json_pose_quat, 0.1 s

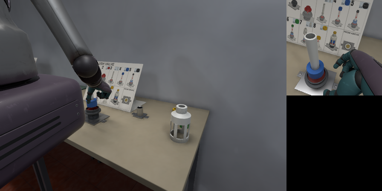R 496 143 980, 14 48 -87, 96 -27 0, 36, tips 15 12 124, 15 82 125, 7 43 74, -10 40 66, -21 39 60. Base. Camera -38 -246 1204, 91 26 -32, 28 -96 0
{"arm": {"position": [0.496, 0.143, 0.980], "rotation": [0.156, -0.770, -0.584, -0.207], "gripper": 0.036, "thumb": [0.015, 0.012, 0.124], "index": [0.015, 0.082, 0.125], "middle": [0.007, 0.043, 0.074], "ring": [-0.010, 0.040, 0.066], "little": [-0.021, 0.039, 0.060]}, "base": [0.000, 0.000, 0.000]}

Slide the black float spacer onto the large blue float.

{"arm": {"position": [0.479, 0.143, 0.973], "rotation": [0.148, -0.792, -0.557, -0.201], "gripper": 0.037, "thumb": [0.014, 0.011, 0.124], "index": [0.015, 0.082, 0.126], "middle": [0.007, 0.043, 0.073]}}
